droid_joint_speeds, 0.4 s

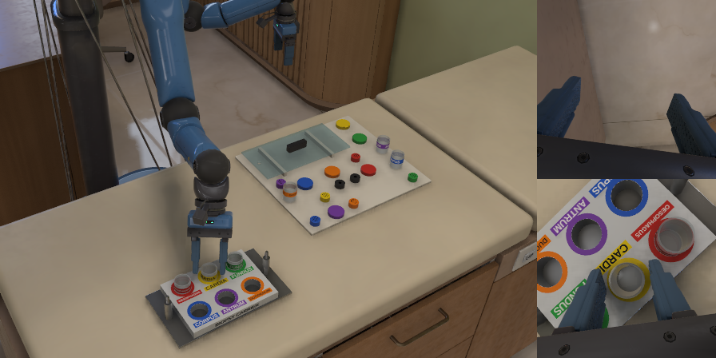R joints 89 26 84 -10 -82 -162, 56 -823 833, -16 -47 -87, -95 31 0, 48. L joints -18 22 93 0 -115 18, 529 67 816, 0 0 -100, 0 100 0, 94. Torso joints 598. Base. Camera -171 -1821 1925, 26 73 -63, 95 -30 4

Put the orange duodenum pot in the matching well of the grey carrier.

[-0.08, -0.04, 0.27, -0.04, -0.24, 0.04, 0.49, 0.00, 0.00, 0.00, 0.00, 0.00, 0.00, 0.00, 0.000, 0.000, 0.000, 0.000]
